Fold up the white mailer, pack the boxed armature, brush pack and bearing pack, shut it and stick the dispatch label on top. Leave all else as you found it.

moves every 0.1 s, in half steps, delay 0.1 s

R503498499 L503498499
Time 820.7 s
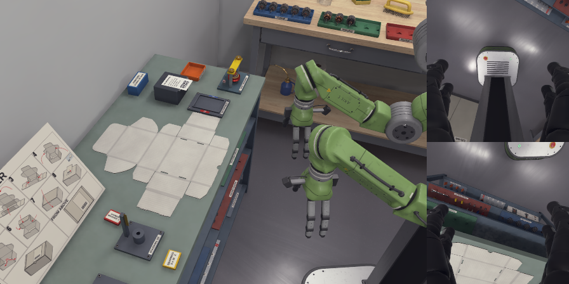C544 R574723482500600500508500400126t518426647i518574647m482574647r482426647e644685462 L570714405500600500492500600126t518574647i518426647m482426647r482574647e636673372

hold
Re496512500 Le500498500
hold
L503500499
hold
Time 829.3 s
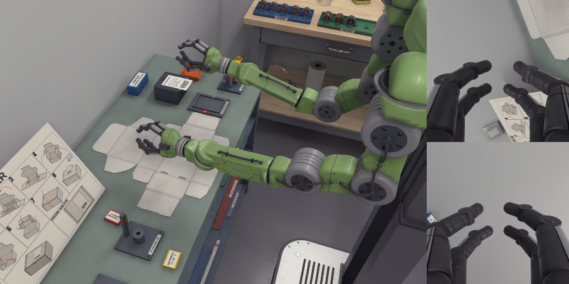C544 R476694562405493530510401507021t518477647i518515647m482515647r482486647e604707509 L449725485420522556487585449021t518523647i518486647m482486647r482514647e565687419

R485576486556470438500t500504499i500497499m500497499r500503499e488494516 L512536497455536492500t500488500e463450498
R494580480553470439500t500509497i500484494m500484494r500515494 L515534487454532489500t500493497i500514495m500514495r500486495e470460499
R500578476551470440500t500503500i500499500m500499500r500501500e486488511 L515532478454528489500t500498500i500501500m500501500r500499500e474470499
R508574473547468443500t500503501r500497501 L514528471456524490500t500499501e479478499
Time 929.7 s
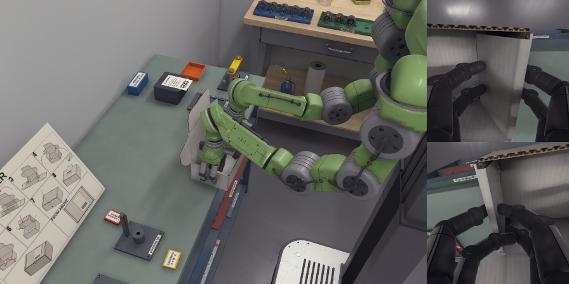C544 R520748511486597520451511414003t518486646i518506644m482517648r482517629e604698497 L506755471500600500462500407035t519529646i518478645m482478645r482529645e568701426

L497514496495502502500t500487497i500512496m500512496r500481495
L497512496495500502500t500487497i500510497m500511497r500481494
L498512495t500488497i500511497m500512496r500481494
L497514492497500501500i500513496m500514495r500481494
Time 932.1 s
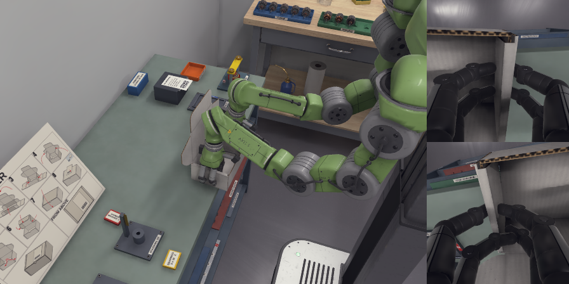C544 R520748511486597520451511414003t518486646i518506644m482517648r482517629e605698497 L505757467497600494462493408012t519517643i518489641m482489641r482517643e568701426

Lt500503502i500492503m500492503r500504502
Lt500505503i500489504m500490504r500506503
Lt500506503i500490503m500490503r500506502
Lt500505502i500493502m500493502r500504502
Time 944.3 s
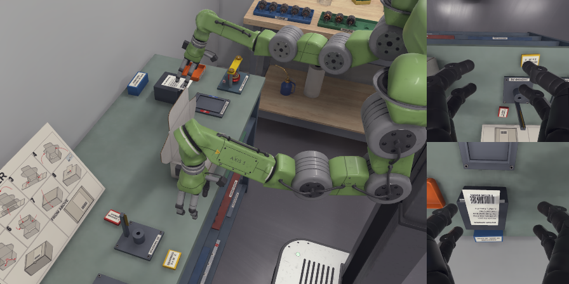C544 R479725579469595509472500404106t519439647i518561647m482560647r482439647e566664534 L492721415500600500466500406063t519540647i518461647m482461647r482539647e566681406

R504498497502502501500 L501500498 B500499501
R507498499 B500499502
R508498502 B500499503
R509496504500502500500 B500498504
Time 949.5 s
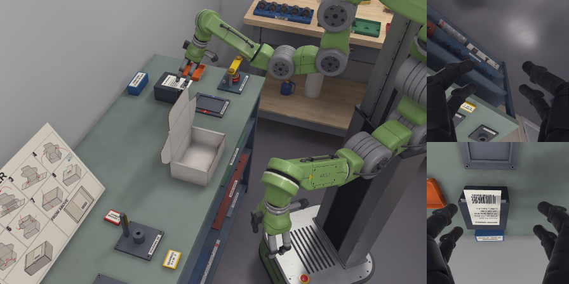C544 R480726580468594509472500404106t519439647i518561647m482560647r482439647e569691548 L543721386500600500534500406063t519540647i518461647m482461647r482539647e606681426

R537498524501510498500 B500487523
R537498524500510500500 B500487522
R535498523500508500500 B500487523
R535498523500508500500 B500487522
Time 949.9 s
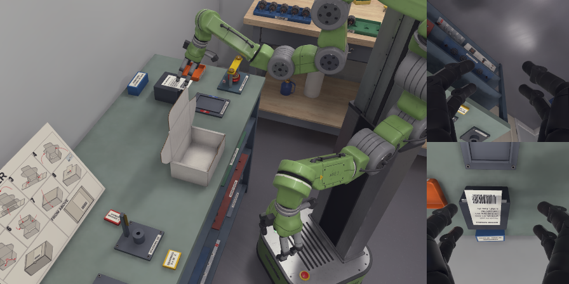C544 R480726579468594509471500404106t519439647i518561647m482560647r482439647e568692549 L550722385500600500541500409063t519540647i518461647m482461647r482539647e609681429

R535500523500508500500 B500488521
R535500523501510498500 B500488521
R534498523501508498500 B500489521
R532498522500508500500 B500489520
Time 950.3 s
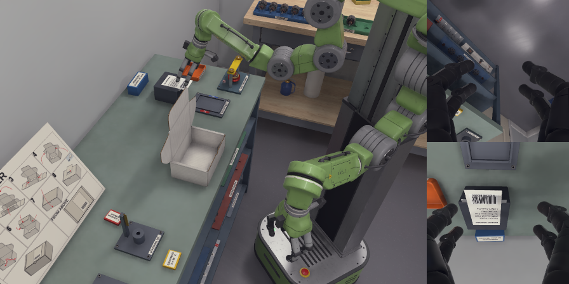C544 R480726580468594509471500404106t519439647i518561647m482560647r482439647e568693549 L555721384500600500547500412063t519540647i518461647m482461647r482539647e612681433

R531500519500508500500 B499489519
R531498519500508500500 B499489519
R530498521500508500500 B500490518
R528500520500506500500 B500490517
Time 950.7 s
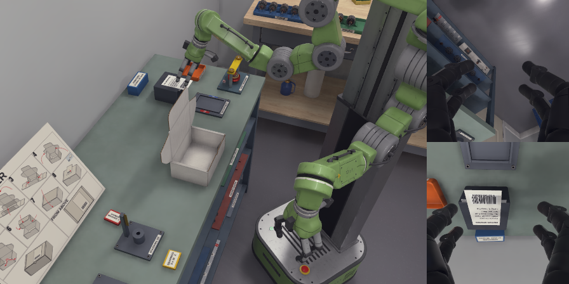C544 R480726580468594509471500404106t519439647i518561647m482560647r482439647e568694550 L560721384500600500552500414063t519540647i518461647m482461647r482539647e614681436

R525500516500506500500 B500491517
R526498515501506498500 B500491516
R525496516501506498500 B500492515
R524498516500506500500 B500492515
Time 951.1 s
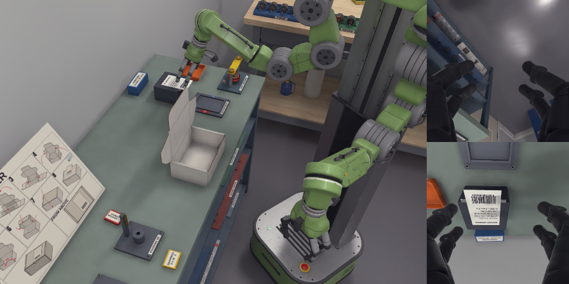C544 R480725580468594509472500404106t519439647i518561647m482560647r482439647e567694550 L565722384500600500556500417063t519540647i518461647m482461647r482539647e616681439

R524500516500506500500 B500492514
R522500515500506500500 B499492513
R520500514500506500500 B499493512
R520500514500504500500 B500494511
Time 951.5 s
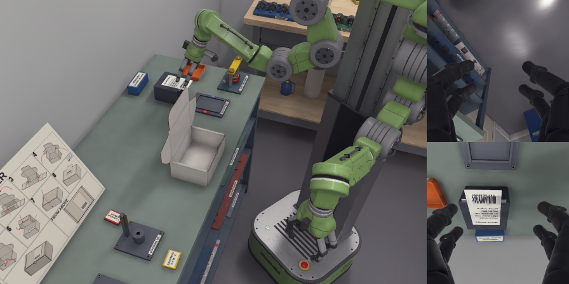C544 R480726580468594509472500404106t519439647i518561647m482560647r482439647e567694550 L568722385500600500559500419063t519540647i518461647m482461647r482539647e617681440

R518498513500504500500 B500494510
R515498510500504500500 B500495510
R514498509500504500500 B500495509
R514498509 B500496508
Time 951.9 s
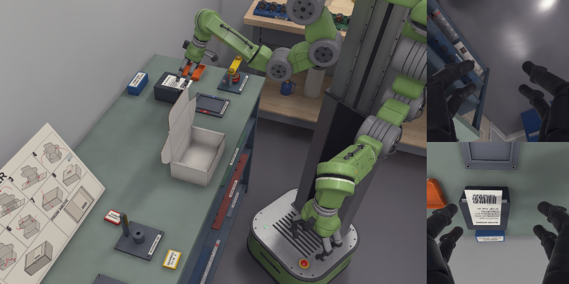C544 R480726580468594509472500404106t519439647i518561647m482560647r482439647e567694549 L571721385500600500562500421063t519540647i518461647m482461647r482539647e618681443

R514498509500502500500 B500496507
R512498508500504500500 B500497506
R510498507 B500497505
R509500504 B500497504
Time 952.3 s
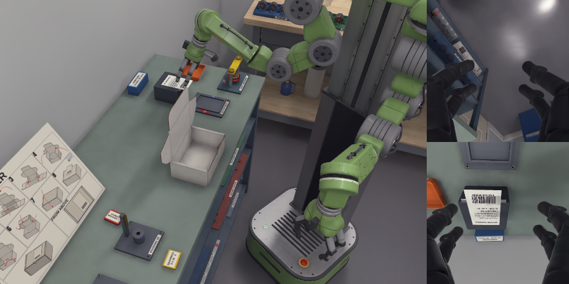C544 R480726580468594509471500404106t519439647i518561647m482560647r482439647e567694549 L573721385500600500563500423063t519540647i518461647m482461647r482539647e619681444

R507500503 B500498503
B500499502
R504498502500502500500 B500499502
hold
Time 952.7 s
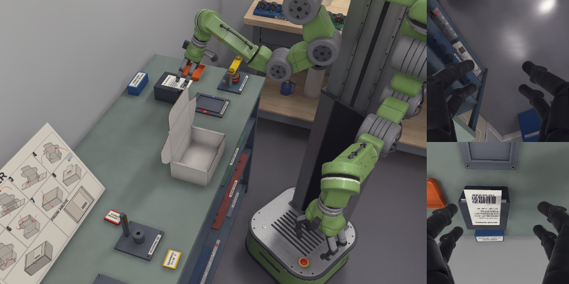C544 R480726580468594509472500404106t519439647i518561647m482560647r482439647e567695549 L573721386500600500564500423063t519540647i518461647m482461647r482539647e619681444

hold
R498500504t500501500i500499500
R476506513t500495500i500505500m500506500r500495500
R450512525t500489500i500511500m500511500r500489500
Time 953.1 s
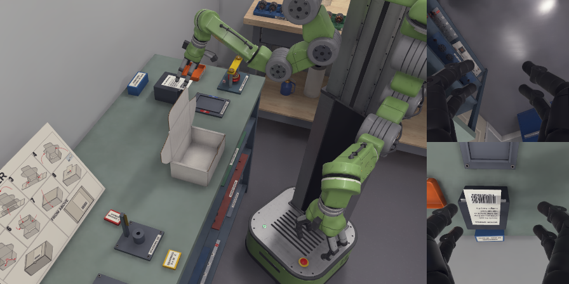C544 R479726580468594509471500404105t519439647i518561647m482560647r482439647e566694549 L574721385500600500564500423063t519540647i518461647m482461647r482539647e619681444

R431518534t500487499i500515498m500515498r500485498
R419522541t500486496i500515496m500515496r500485496
R405524546
R396524550
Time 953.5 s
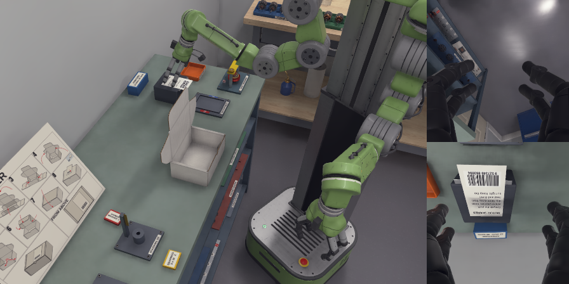C544 R463730588469595509471500404126t519423644i518578644m482578645r482422644e548693557 L574722385500600500564500423063t519540647i518461647m482461647r482539647e619681444

R393526553
R393526553501498503500
R403522547
R414518541
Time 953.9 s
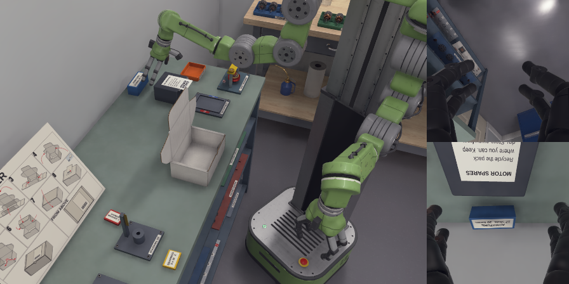C544 R439737599470595508472499404126t519419643i518581643m482581643r482419643e527686566 L573721386500600500564500423063t519540647i518461647m482461647r482539647e619681444

R426514536
R440510529
R468506516
hold
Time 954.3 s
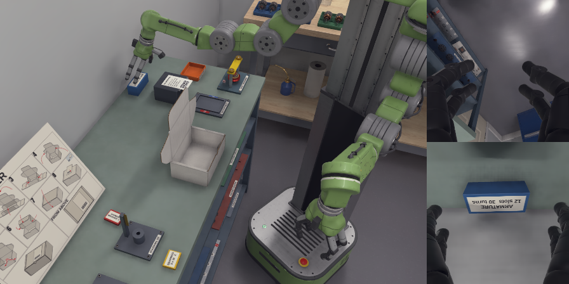C544 R424740606469595508472499404126t519419643i518581643m482581643r482419643e514677571 L573721386500600500564500423063t519540647i518461647m482461647r482539647e619681444

hold
hold
hold
hold
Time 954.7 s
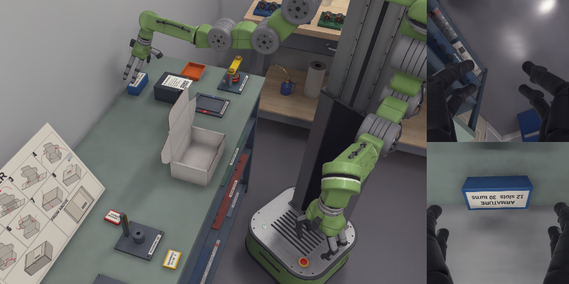C544 R424740606469595509472500404126t519419643i518581643m482581643r482419643e515678571 L574721386500600500564500423063t519540647i518461647m482461647r482539647e619681444

R499518502
R499538502
R502550501
R503552499
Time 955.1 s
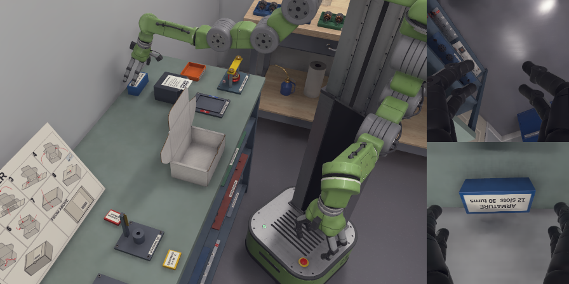C544 R423745606469595509472500404126t519419643i518581643m482581643r482419643e514678571 L573721386500600500564500423063t519540647i518461647m482461647r482539647e619681444

R503548499
R503538499
R503528499
R504518500
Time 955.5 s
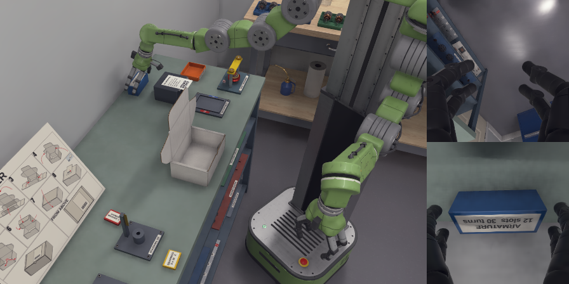C544 R423757606469595509472500404126t519419643i518581643m482581643r482419643e512679572 L573721386500600500564500423063t519540647i518461647m482461647r482539647e619681444

R504506500
R504502500
hold
Rt500504502i500496502m500494502r500505502
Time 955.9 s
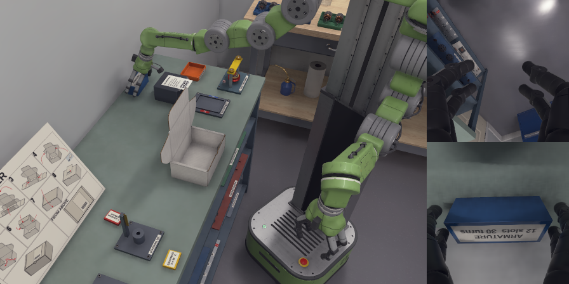C544 R423759606469595509472500404126t519419643i518581643m482581643r482419643e512679572 L574721386500600500564500423063t519540647i518461647m482461647r482539647e619681444

R503496499t500510504i500490504m500489504r500511504
Rt500512503i500487503m500487503r500513503
Ri500489502m500490502r500510502
Ri500490500m500489500r500510500
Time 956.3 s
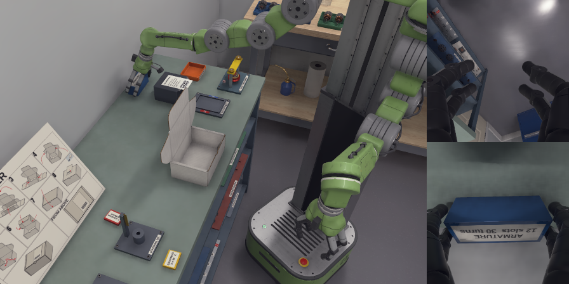C544 R423758606468594509472500404126t519428646i518572646m482571646r482429646e512679572 L573721386500600500564500423063t519540647i518461647m482461647r482539647e619681444

Ri500492500m500489500r500512500
Rt500502500i500501500m500501500r500499500
Rt500503502i500493502m500494502r500508502
Rt500512504i500477503m500478503r500523504
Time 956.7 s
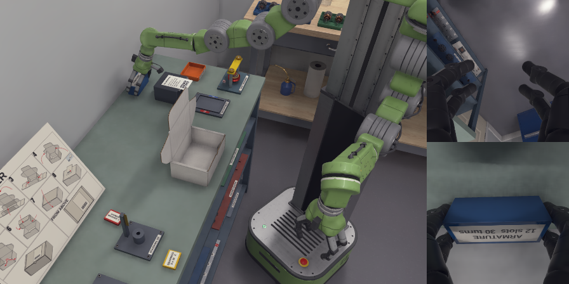C544 R423759606469595509472500404117t519433646i518566646m482566646r482434646e512679572 L573721386500600500564500423063t519540647i518461647m482461647r482539647e619681444

Rt500521504i500462501m500462501r500537501
Rt500525503i500457500m500457500r500542500
Ri500458500
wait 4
R504496497
hold
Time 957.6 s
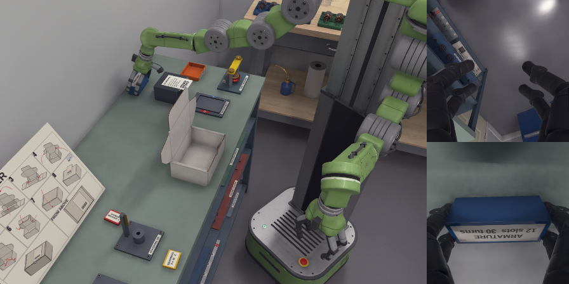C544 R423759606468594509472499404112t519435647i518564646m482564647r482436647e512680572 L573721386500600500564500423063t519540647i518461647m482461647r482539647e619681444

hold
hold
R503478499
R503460499
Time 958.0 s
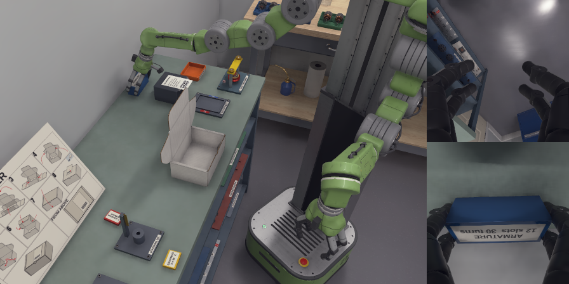C544 R423758606469595509472499404112t519435647i518564646m482564647r482436647e512680572 L573721386500600500564500423063t519540647i518461647m482461647r482539647e619681444

R502450501
R504448500
R504444500
R505444498
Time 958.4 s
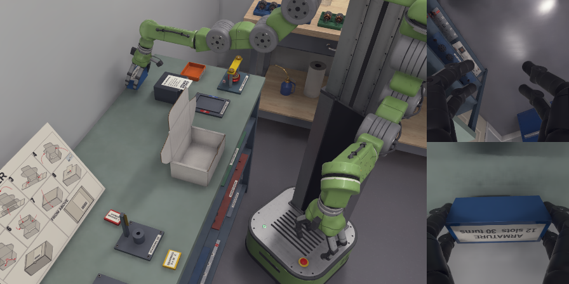C544 R423747606468594509472500404112t519435647i518564646m482564647r482436647e514679571 L573721386500600500564500423063t519540647i518461647m482461647r482539647e619681444

R512444494500498500500
R522444486500494500500
R545446470500490500500
R568448455500490500500
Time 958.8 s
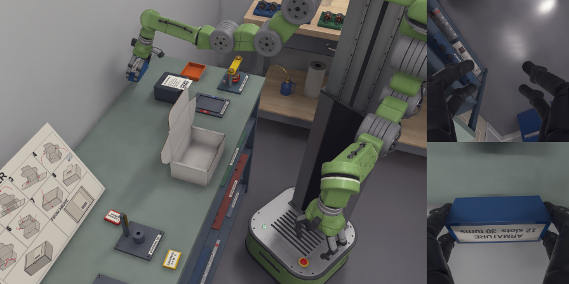C544 R428736603468594508476500403112t519435647i518564646m482564647r482436647e520681569 L573721386500600500564500423063t519540647i518461647m482461647r482539647e619681444

R590450441501490498500t499522503e573542462
R604454430499490497500
R614462423498492499500
R615468422498492499500
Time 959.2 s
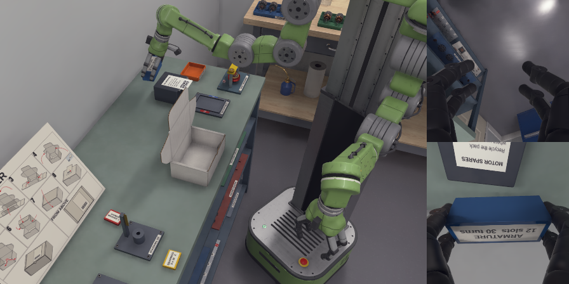C544 R449726588467594506482500402112t519435647i518564646m482564647r482436647e540689559 L574721386500600500564500423063t519540647i518461647m482461647r482539647e619681444

R611476424499492497500
R605480428499492497500
R601484433497494496500
R588486440497494496500
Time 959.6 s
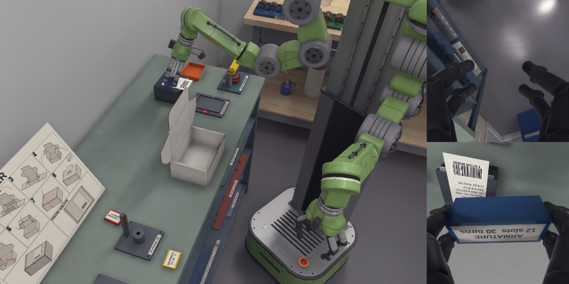C544 R472722572466594505487501401112t519435647i518564646m482564647r482436647e561692550 L574721386500600500564500423063t519540647i518461647m482461647r482539647e619681444

R555492464
hold
hold
hold
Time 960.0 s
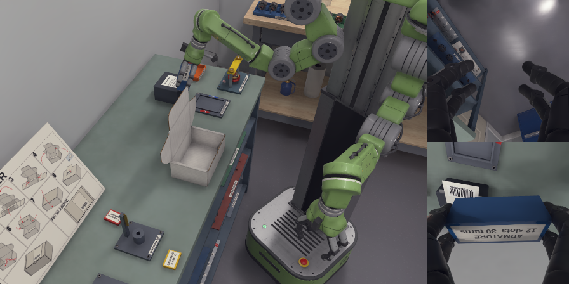C544 R478721567467594504489500401112t519435647i518564646m482564647r482436647e568692548 L574722385500600500564500423063t519540647i518461647m482461647r482539647e619681444

hold
hold
hold
R504498500
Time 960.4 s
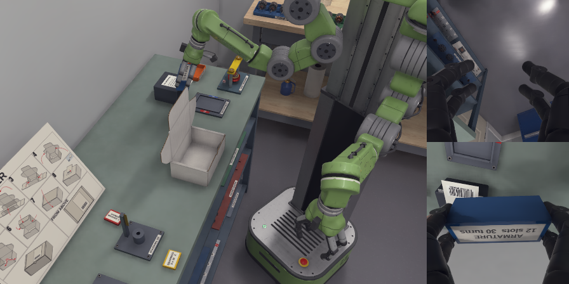C544 R478721568468595504489500401112t519435647i518564646m482564647r482436647e567692548 L574721386500600500564500423063t519540647i518461647m482461647r482539647e619681444

hold
hold
hold
B500501498
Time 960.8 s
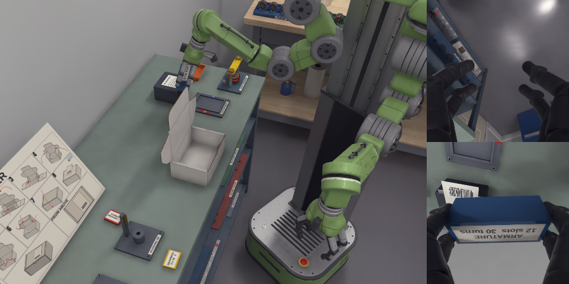C544 R478722568468595504489500401112t519435647i518564646m482564647r482436647e567692548 L574722385500600500564500423063t519540647i518461647m482461647r482539647e619681444

B502504492
B503508484
B505513475
B507517466
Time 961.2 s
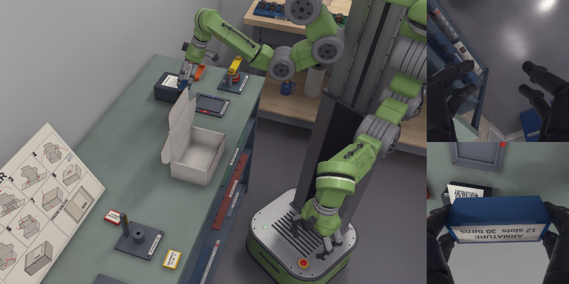C544 R481722571468595505485500401112t519435647i518564646m482564647r482436647e570692547 L568721385500600500561500420063t519540647i518461647m482461647r482539647e616681441

B509521458
R504496497 B510524450
B512528443
B514531437
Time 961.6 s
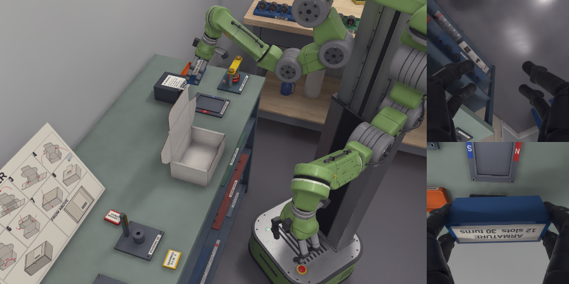C544 R493722580469595510470500405112t519435647i518564646m482564647r482436647e577692544 L552721383500600500548500412063t519540647i518461647m482461647r482539647e608681432

B515533432
B516535427
Rt500521503i500457500 B517537424
B518539421
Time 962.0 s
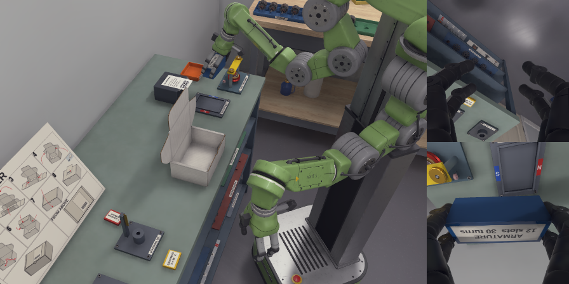C544 R513722591472595516450500413112t519435647i518564646m482564647r482436647e587692537 L528721386500600500528500404063t519540647i518461647m482461647r482539647e592681421

B518539419
B518539418
B518540418
B518539420
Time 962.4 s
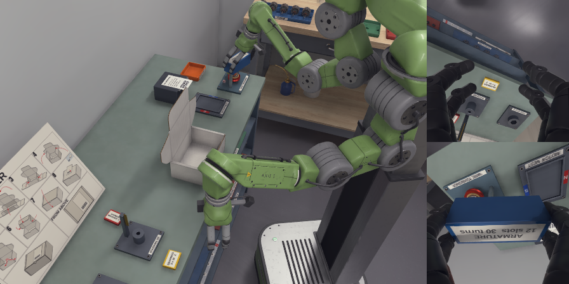C544 R538722597477595523430500428112t519435647i518564646m482564647r482436647e596692527 L501722394500600500504500400063t519540647i518461647m482461647r482539647e573681413

B518538422
B517537424
B515535429
B514532433
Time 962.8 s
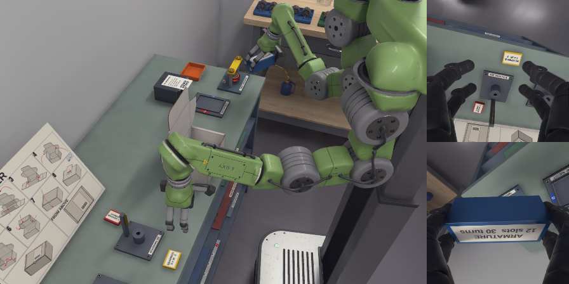C544 R558722597482595527417500444112t519435647i518564646m482564647r482436647e601692518 L482722406500600500483500401063t519540647i518461647m482461647r482539647e558681410

B513529439
B512527445
Rm500457500 B510524453
B508520460
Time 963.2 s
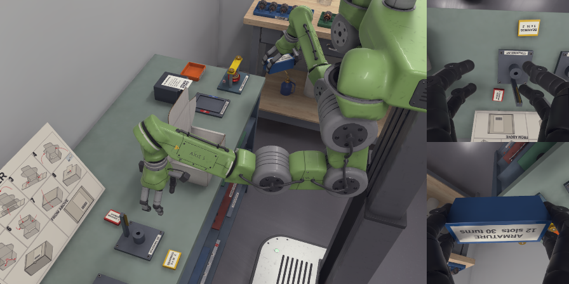C544 R578722594487595530408500461112t519435647i518564646m482564647r482436647e605692506 L466722421500600500464500407063t519540647i518461647m482461647r482539647e539681411

B507515469
B505511477
B503507485
hold
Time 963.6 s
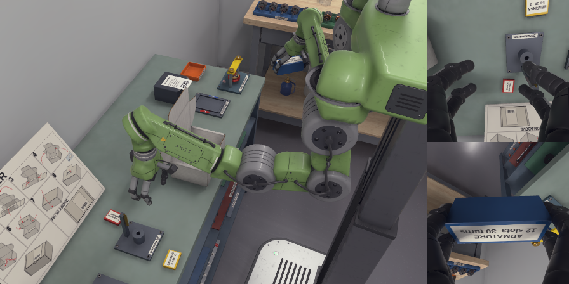C544 R585721591490595531405500468112t519435647i518564646m482564647r482436647e605692502 L460722428500600500458500409063t519540647i518461647m482461647r482539647e533681412

hold
hold
hold
hold
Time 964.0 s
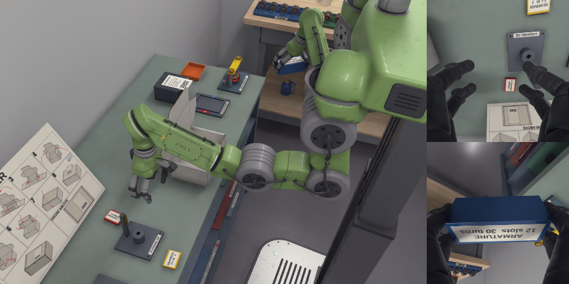C544 R586722592490595531405500468112t519435647i518564646m482564647r482436647e605692502 L461721428500600500457500409063t519540647i518461647m482461647r482539647e533681412

hold
R455484492499498497500
R408472488495496496500
R388468484495496496500
